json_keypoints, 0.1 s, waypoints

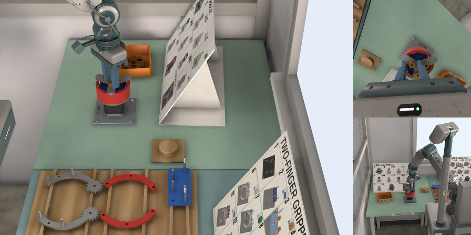R 431 307 127, 1 1 -100, -64 77 0, 29. Base. Camera 632 -1022 1104, -1 77 -64, 100 1 0
{"arm": {"points": [430.3, 305.8, 246.9, 446.8, 288.0, 126.9, 415.7, 325.3, 126.9]}, "base": [0.0, 0.0, 0.000]}

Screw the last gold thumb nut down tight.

{"arm": {"points": [430.4, 306.0, 276.9, 446.8, 288.1, 156.9, 415.7, 325.3, 156.9]}, "base": [-0.1, 0.2, -0.001]}
